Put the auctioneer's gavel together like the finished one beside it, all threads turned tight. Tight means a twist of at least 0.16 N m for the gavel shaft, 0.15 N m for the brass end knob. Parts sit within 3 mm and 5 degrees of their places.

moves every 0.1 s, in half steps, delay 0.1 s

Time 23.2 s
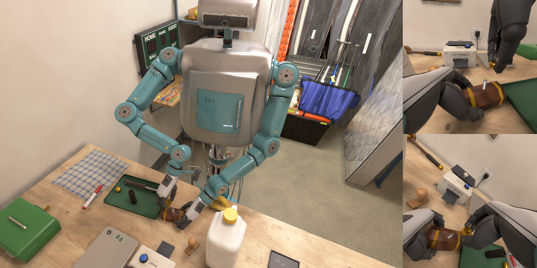C539 R465701383500600500436500423020t515529624i521564625m504564625e424633442 L476723379435574516524500597051t516488624i521422625m505422626e571664432

R511518496
R502512498
hold
R500502500
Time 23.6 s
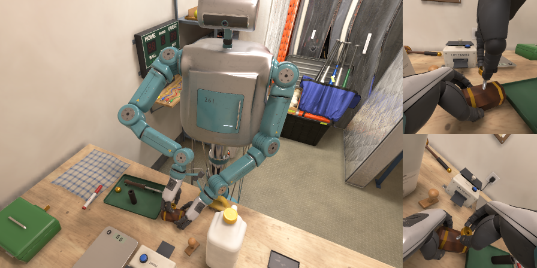C539 R470704381500600500442500419020t515529624i521564625m504564625e427635441 L476723379435574516524500597051t516488624i521422625m505422626e571664432

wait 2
Lt499484499
R500502502
R500504502
R500506502
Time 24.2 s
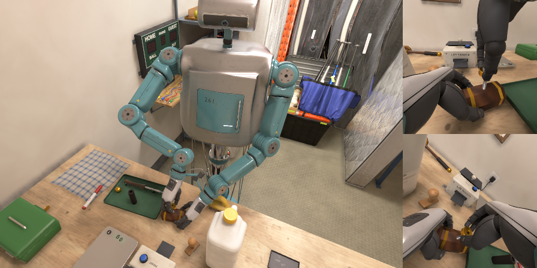C539 R470705381500600500442500419020t515529624i521564625m504564625e427635441 L476723379435574516524500597051t516488625i521422625m505422626e571664432

R500506502
R500508502
R500510502
R500512500
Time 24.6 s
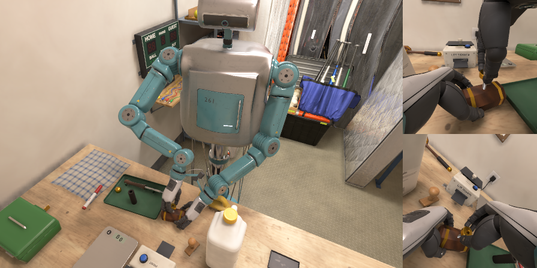C539 R470706381500600500442500419020t515529624i521564625m504564625e427636442 L476723379435574516524500597051t516488625i521422625m505422626e571664432

R500512500
R500510500
R500508500
R500506498
